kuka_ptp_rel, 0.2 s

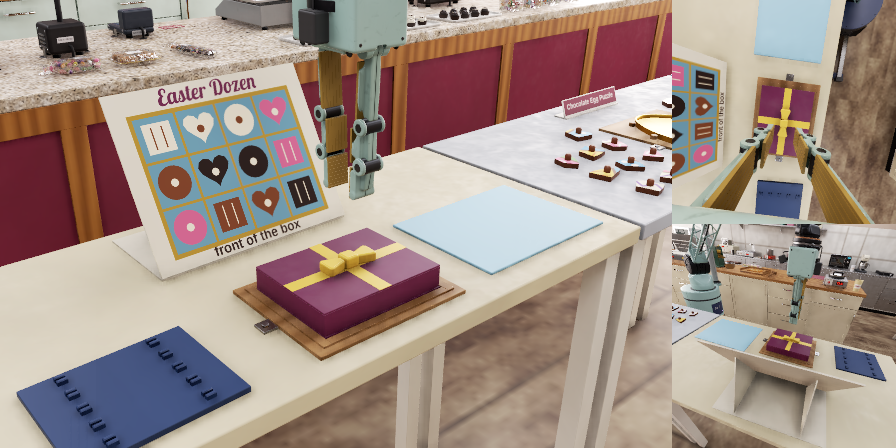R joints 25 49 59 0 72 156, 923 -408 177, 0 0 -100, 1 100 0, 40. Torso joints 41. Base. Camera 1464 247 503, -56 -71 -42, -78 62 0

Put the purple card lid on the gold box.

END
